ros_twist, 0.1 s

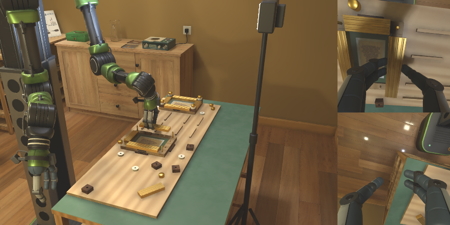R 308 -553 937, 0 0 -100, -25 97 0, 42, tips 0 -30 145, 12 29 147, -12 29 147. L 462 16 898, 0 1 -100, 10 100 1, 25, tips 0 22 145, 12 -20 146, -12 -20 147. Camera 888 -1212 1572, -25 87 -43, 96 27 -1

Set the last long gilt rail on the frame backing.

right_twist: {linear: {x: 0.000, y: 0.000, z: 0.000}, angular: {x: 0.00, y: 0.00, z: 0.00}}
right_gripper: {position: 0.042}
right_thumb: {thumb_x: 0.000, thumb_y: 0.000, thumb_z: 0.000}
right_index: {index_x: 0.000, index_y: 0.000, index_z: 0.000}
right_middle: {middle_x: 0.000, middle_y: 0.000, middle_z: 0.000}
left_twist: {linear: {x: -0.004, y: -0.003, z: -0.088}, angular: {x: -0.03, y: -0.02, z: 0.00}}
left_gripper: {position: 0.011}
left_thumb: {thumb_x: 0.000, thumb_y: 0.000, thumb_z: 0.000}
left_index: {index_x: 0.000, index_y: 0.000, index_z: 0.000}
left_middle: {middle_x: 0.000, middle_y: 0.000, middle_z: 0.000}
